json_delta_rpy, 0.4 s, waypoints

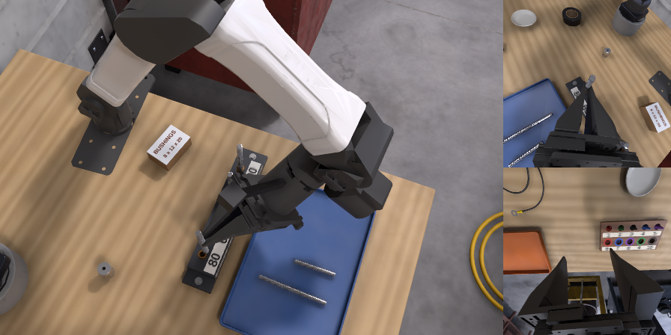R 399 -294 118, -6 1 -100, -8 100 1, 75. L 289 126 86, -53 -55 -65, -71 71 -1, 7. Camera 400 -49 723, -12 41 -90, 96 28 0

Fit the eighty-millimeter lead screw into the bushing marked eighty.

{"right": {"position": {"x": 0.0, "y": 0.2, "z": 0.0}}, "left": {"position": {"x": -0.7, "y": -0.9, "z": -5.5}, "rotation": {"roll": -0.3, "pitch": 1.2, "yaw": 0.8}, "grip": 0.00}}
